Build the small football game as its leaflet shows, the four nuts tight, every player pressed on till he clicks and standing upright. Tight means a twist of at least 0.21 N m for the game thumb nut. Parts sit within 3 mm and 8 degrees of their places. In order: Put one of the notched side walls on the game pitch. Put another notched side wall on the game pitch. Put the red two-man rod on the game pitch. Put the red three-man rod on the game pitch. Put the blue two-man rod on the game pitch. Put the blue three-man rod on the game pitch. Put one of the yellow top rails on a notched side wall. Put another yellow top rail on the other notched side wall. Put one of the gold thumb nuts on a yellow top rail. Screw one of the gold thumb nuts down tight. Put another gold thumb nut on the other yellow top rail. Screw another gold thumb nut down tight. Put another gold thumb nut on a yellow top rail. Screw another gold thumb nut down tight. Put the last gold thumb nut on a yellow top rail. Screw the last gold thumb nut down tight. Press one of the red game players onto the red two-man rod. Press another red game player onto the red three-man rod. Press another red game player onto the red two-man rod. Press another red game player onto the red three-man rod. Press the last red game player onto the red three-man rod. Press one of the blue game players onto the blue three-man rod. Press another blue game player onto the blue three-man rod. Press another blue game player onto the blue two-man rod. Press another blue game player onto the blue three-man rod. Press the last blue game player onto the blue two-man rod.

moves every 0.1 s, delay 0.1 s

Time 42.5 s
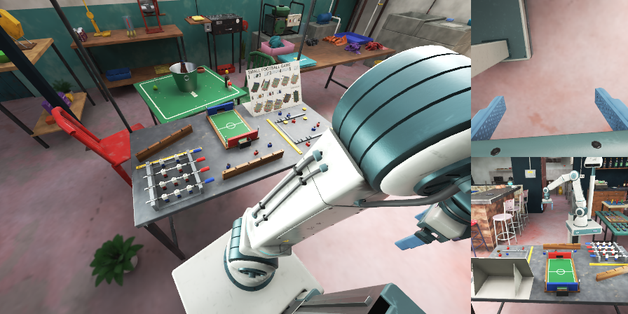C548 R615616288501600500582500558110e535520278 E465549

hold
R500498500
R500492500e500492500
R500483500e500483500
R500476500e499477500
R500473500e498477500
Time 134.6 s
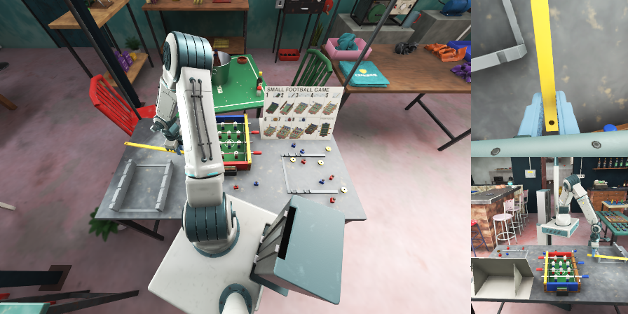C556 R428677379499600501525499597015e472547350 E433556

R555483493500546500500
R555493493500546500500
R554498493499546500500e517488485
R553501493499544500500e517492489
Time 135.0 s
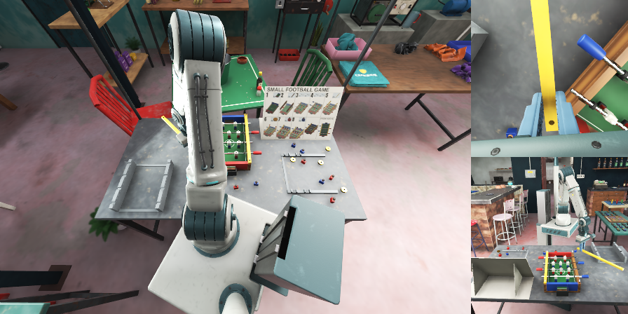C556 R450669377499600501578500563015e480535339 E433556

R549502493500541499500e514494492
R537505495500531499500e509498497
R523509497500520500500
R511508499500510500500
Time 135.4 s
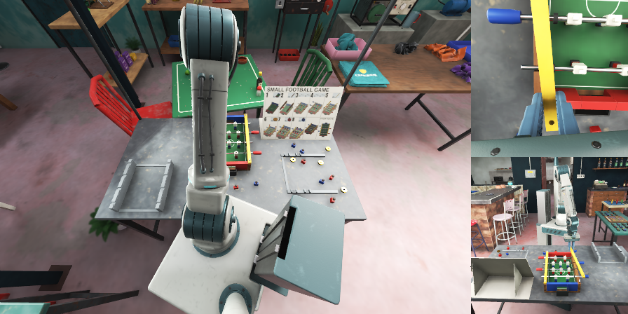C556 R469670374500600501599500511015e486533336 E433556

hold
hold
hold
hold
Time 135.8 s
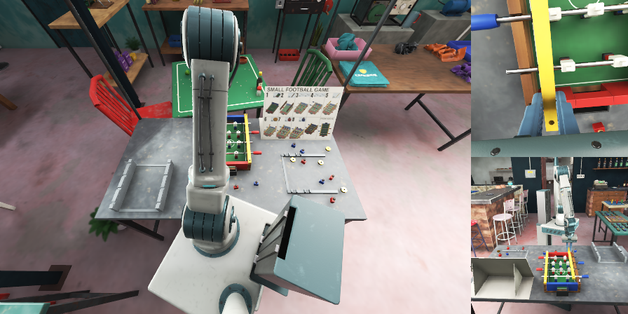C556 R472672374500600500600500502015e486534337 E433556

R497501500
R492502499
R485504499
R481505499500499500500
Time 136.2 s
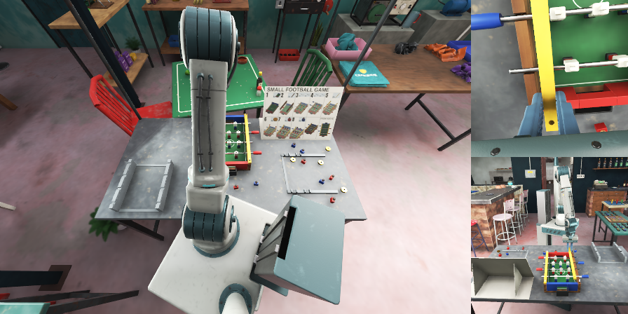C556 R470672374500600500600500503015e485534337 E433556

R483504499
R488503499499500500500
R494504500
R497506500500500500500
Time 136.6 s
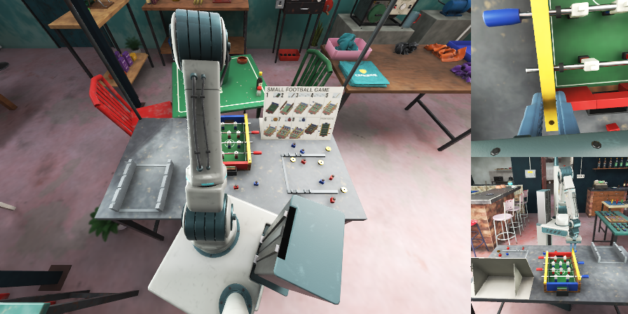C556 R464674373500600499600500503015e481535339 E433556

R499505500
R500503500
R500502500
R500503500500499500500
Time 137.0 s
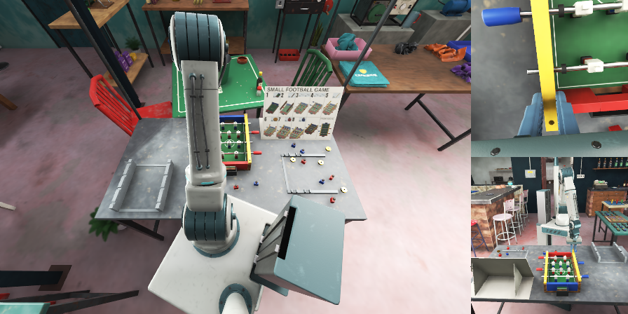C556 R464676373500600500600500503015e480537341 E433556

R500503500
R500502500500500500500
hold
hold
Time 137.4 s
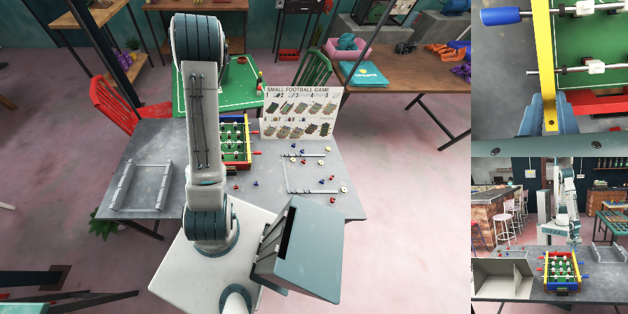C556 R463677373500600500600500504015e479537341 E433556

hold
R500504500
R500508500501500500500
R500511500
R500510500501500500513
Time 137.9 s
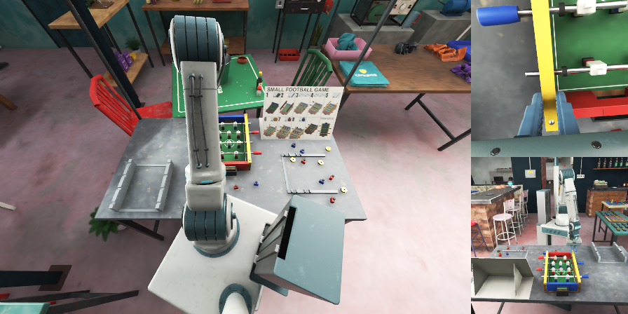C556 R464679373500600500600500503015e479538343 E433556

hold
R500502500
R500500500
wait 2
R500494500
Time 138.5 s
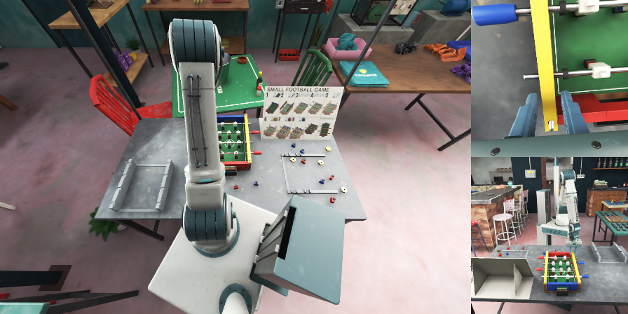C556 R464682373500600501600500503028e477540344 E433556

R501487500
R508477500
R519472500500499500500
R537476502
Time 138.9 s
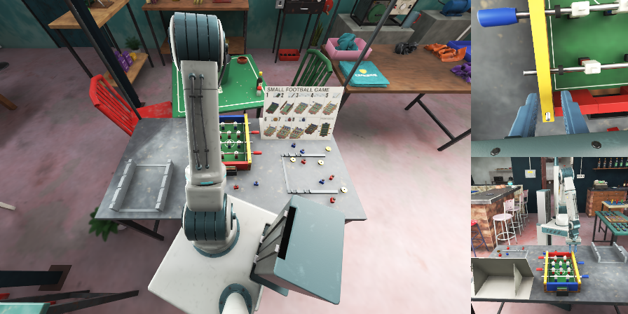C556 R466675373500600501600500503028e480537341 E433556

R552485503499498500500
R562494503499498500500
R564498504500498500516
R565500503500498500500e544504491
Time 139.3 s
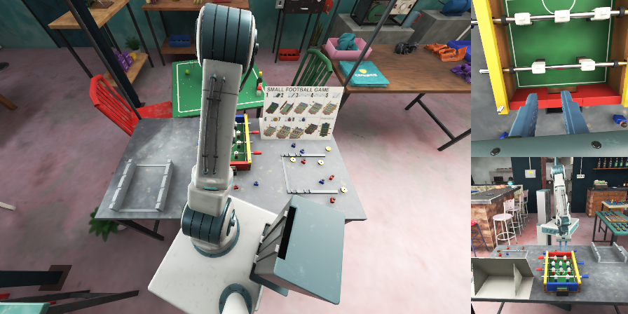C556 R487669375500600500600500506029e493533334 E433556

R566500503500497500500
R566500504500497500500
R566500504
R565500504500498499500
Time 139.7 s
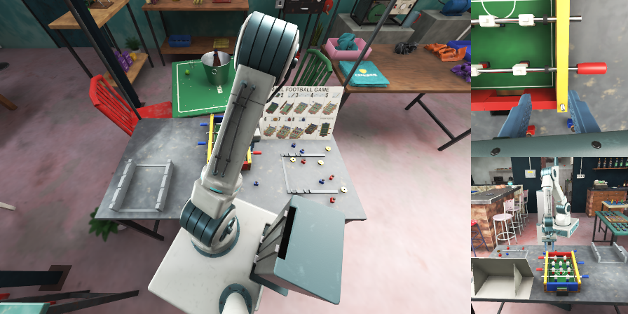C556 R514669376500600500600500510044e511535330 E433556

R566501503500498499500
R566501503500497500500e538515488
R566503503e539518489
R566512504501498500500e539524494
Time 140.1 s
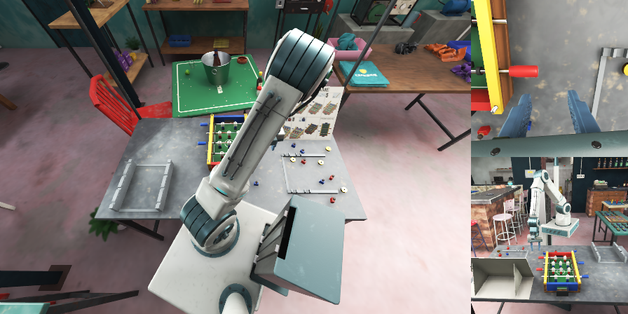C556 R541670378500600500599500513044e526540326 E433556

R565522504501498499500e538532500
R563533504500497499500
R559537504
R545532503
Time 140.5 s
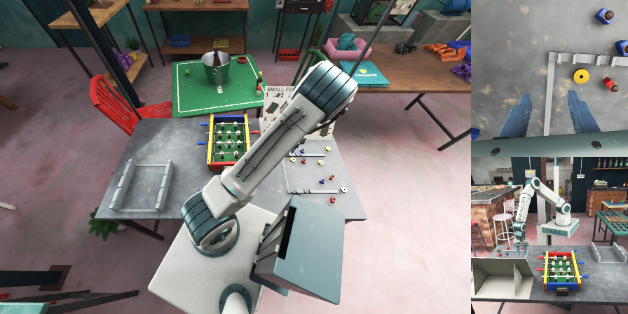C556 R567679379500600500599500516044e542552325 E433556

R529521502501499499500
R513510501
hold
R500500501500500500500
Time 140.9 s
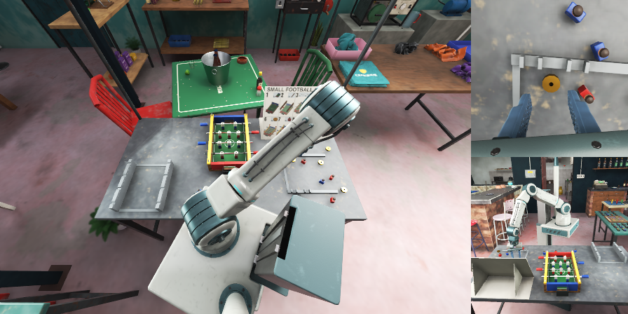C556 R578687379501600501598499517044e550563326 E433556

hold
hold
hold
R501518502
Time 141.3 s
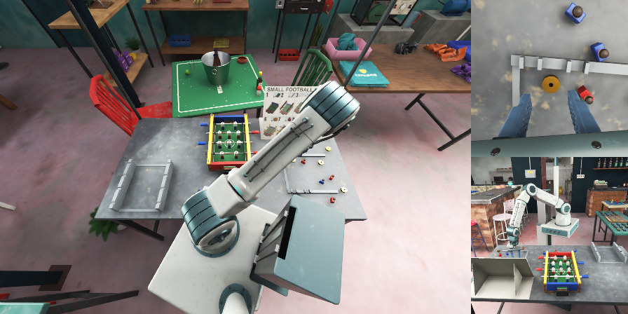C556 R578687380501600500598499518044e550563326 E433556

R501535504
R501536503
R501521502
R500508500
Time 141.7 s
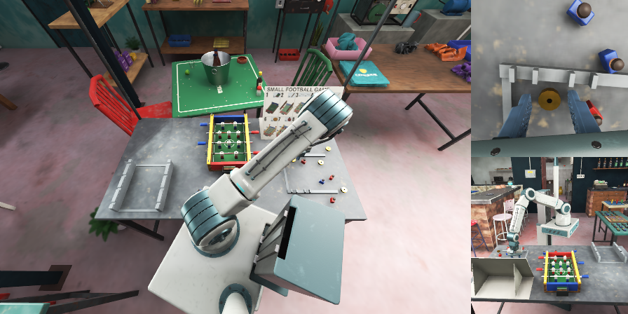C556 R578698381500600500598500518044e552571329 E433556

hold
R500501500
R500500499500500500472
hold
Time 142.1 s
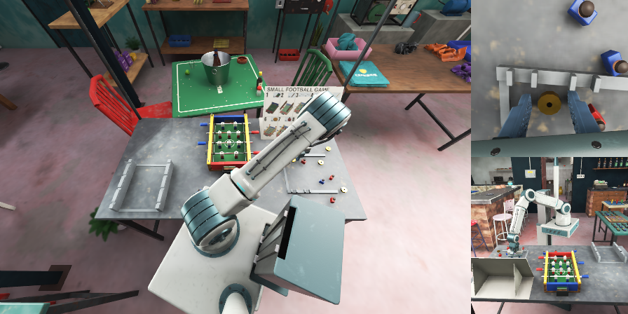C556 R578700381501600500598499517043e552572330 E433556

hold
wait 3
R500494500
R499486500
R497473502500498500500
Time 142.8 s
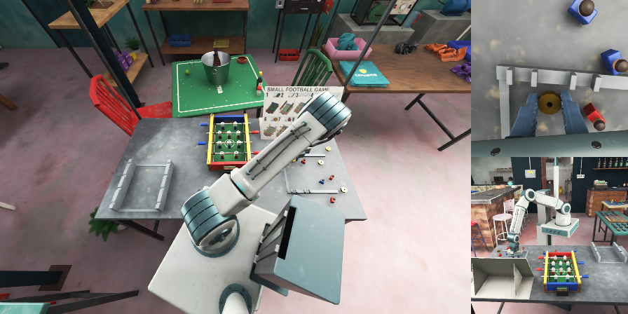C556 R578699381500600500598499518027e552572330 E433556

R492463504500495500500e492475490
R480456512500486500500e488471491
R466454519500477500500e483470495
R453457527500468500500e479473501
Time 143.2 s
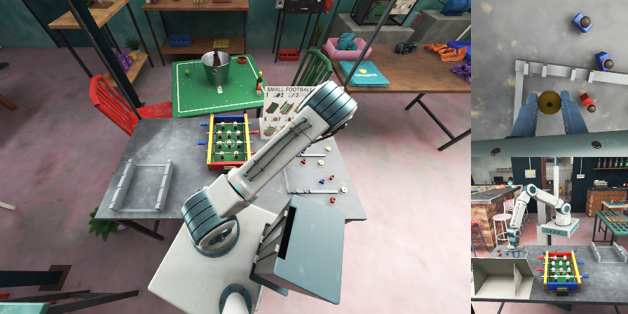C556 R575686383501600501597499526027e549563327 E433556

R446463531500463500500e479480505
R444474533499460500500e482490510
R443485534499460500500
R443495534500460500500
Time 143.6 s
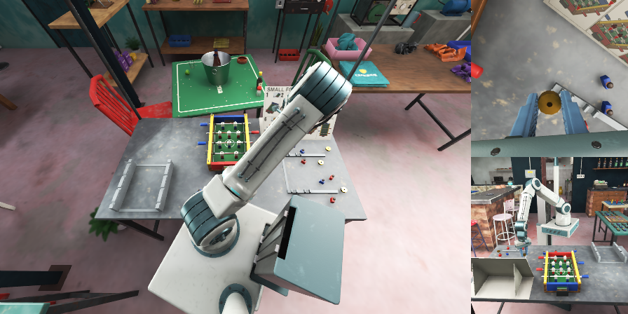C556 R554670395501600501573499569027e541554329 E433556

R443499534500460501500
R443500533500461501500
R443499533500461500500e487514525
R442500534501460500500
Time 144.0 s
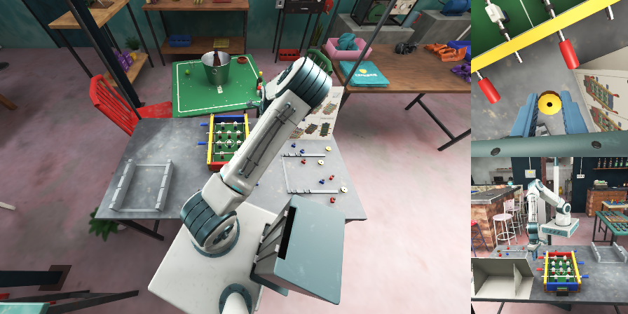C556 R531669408500600500525500597027e535557338 E433556

R443500534501460500500
R443500534501461500500
R443499533500461500500
R443499533500460500500e477526529
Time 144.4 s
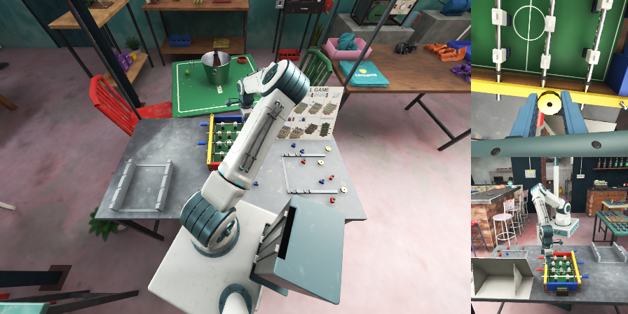C556 R508669422500600501470499595027e527564349 E433556

R443500534501460500500
R443500534501460500500
R442500533501461500500
R444501532501462500500
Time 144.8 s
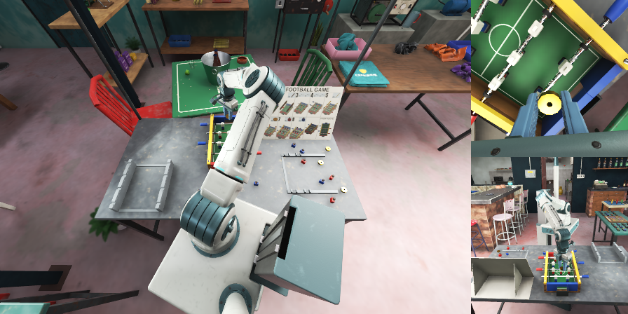C556 R484669435500600501423500564027e516575360 E433556

R449502530501465500500
R461506523500473500500
R475509515500482500500
R489507507501491501500
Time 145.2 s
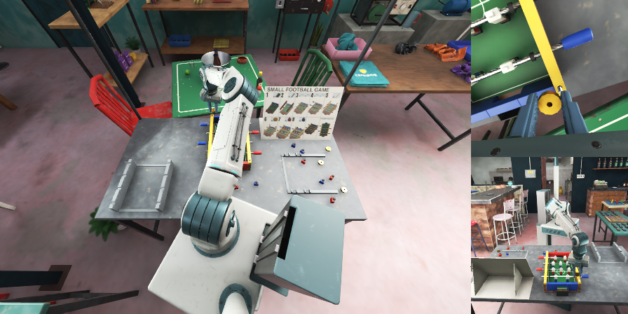C556 R464670447500600500402500522027e500586370 E433556

hold
R500499500
hold
hold
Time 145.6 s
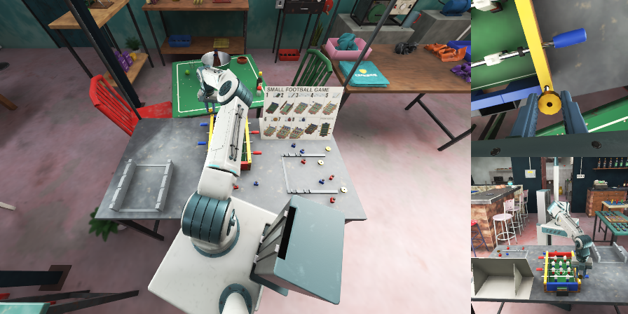C556 R461672449499600501401499514027e497589371 E433556

R501502498
R502504497499500499500
R503505497e504505500
R502505497e505505500
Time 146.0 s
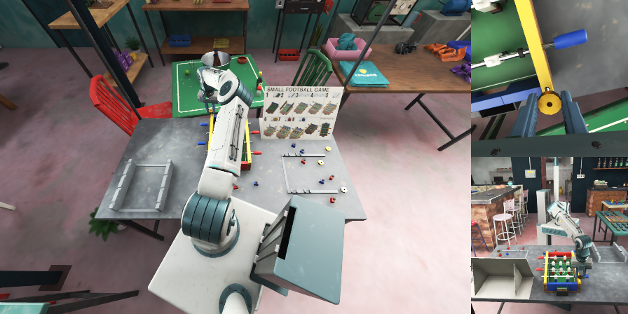C556 R461673448500600501401500514027e498589371 E433556

Re504502500
hold
hold
R500500500
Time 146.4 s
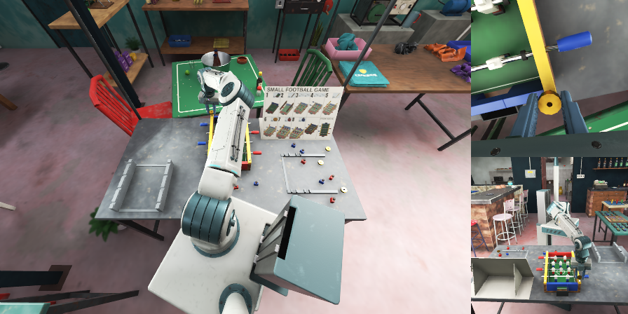C556 R462674447500600500401500514027e499590371 E433556

hold
R500500500
R500502500
R500504500
R500505500
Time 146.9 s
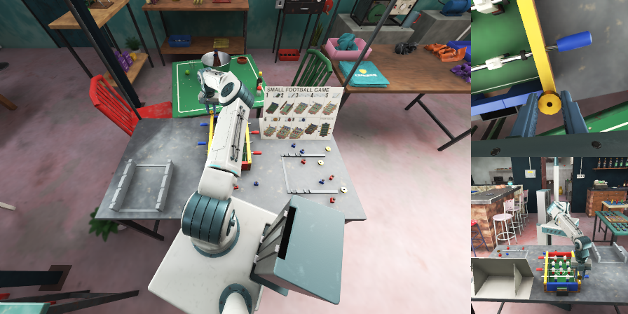C556 R462675447500600500401500514027e499591371 E433556

R500505500
R500506500
R500506500
R500505499
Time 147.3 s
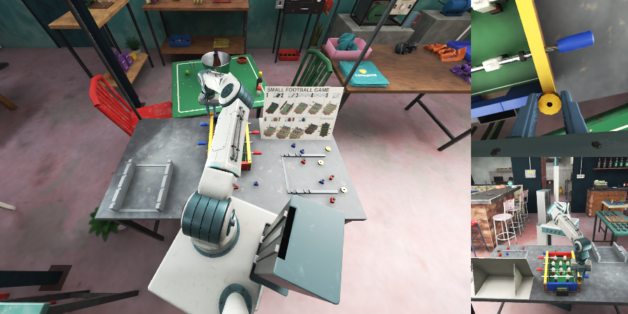C556 R462677447500600500401500514027e499592371 E433556

hold
R500499500
hold
hold
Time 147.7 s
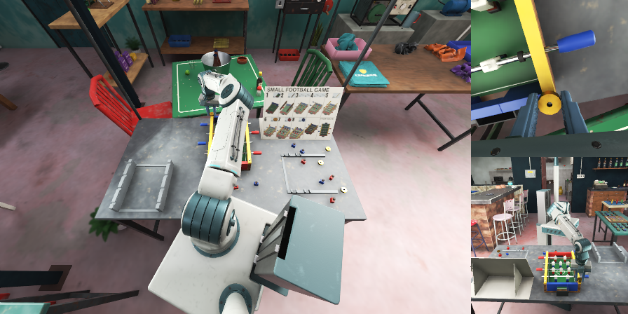C556 R462678448500600501401500514027e498592371 E433556

hold
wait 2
R500500499500523500500
R500500499500546500500
R499500499500558500500
